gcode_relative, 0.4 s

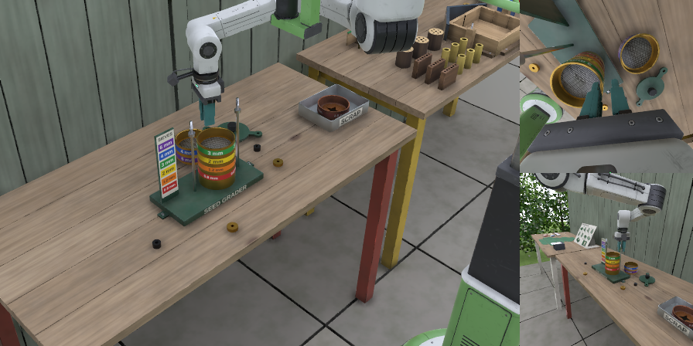R 773 137 190, 0 0 -100, 93 -36 0, 20. Base. Camera -408 1129 1201, 55 -56 -62, -71 -71 1

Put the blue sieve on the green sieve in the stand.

G91 G1 X47.8 Y-16.6 Z-22.0 A0.0 B0.0 C-4.2 S20.4
